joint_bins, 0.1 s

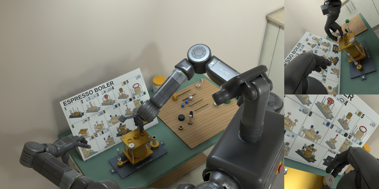R joints 101 21 -113 101 61 -90 124, 509 -111 153, 3 -3 -100, 77 -64 4, 25, tips 14 27 124, 24 67 126, 6 66 125, -10 42 56, -22 41 51. L joints 78 22 -45 31 103 -99 -88, 596 195 208, -4 -28 -96, 10 95 -28, 96, tips 15 12 123, 21 -106 124, 4 -106 125, -13 -107 122, -28 -104 102. Torso joints 291. Base. Camera -147 727 1281, 45 -60 -66, -83 -56 -6

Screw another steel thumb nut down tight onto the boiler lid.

132 142 123 137 117 159 93 76 128 128 128 128 128 128 128 128 128 128 128 129 128 128 129 128 128 128 128 128 128 128 255 128 128 128 128 128 128 128 128 128 128 128 128 128 128 128 128 128 128 128
